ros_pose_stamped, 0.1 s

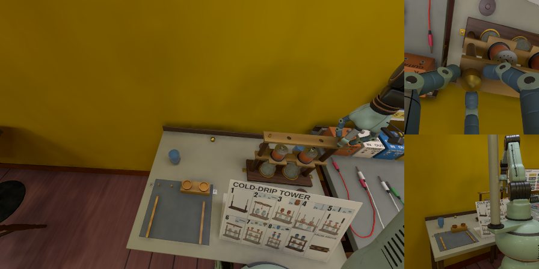R 440 -245 1047, 0 0 -100, 30 95 0, 33, tips 0 -24 146, 21 12 146, -22 13 147. Base. Head 6 52. Camera 47 218 1516, 61 6 -79, 10 -99 0
pose: {position: {x: 0.4404, y: -0.2452, z: 1.0468}, orientation: {x: -0.151, y: -0.989, z: -0.002, w: 0.001}}
gripper: {position: 0.0335}
thumb: {thumb_x: 0.0000, thumb_y: -0.0244, thumb_z: 0.1464}
index: {index_x: 0.0214, index_y: 0.0125, index_z: 0.1463}
middle: {middle_x: -0.0218, middle_y: 0.0126, middle_z: 0.1467}
base: {forward: 0.0000, left: 0.0000, turn_left: 0.000}
head: {pan: 0.104, tilt: 0.908}

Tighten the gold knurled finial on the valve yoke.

pose: {position: {x: 0.4405, y: -0.2454, z: 1.0469}, orientation: {x: 0.088, y: -0.996, z: -0.002, w: 0.002}}
gripper: {position: 0.0337}
thumb: {thumb_x: 0.0000, thumb_y: -0.0246, thumb_z: 0.1465}
index: {index_x: 0.0213, index_y: 0.0124, index_z: 0.1464}
middle: {middle_x: -0.0223, middle_y: 0.0132, middle_z: 0.1469}
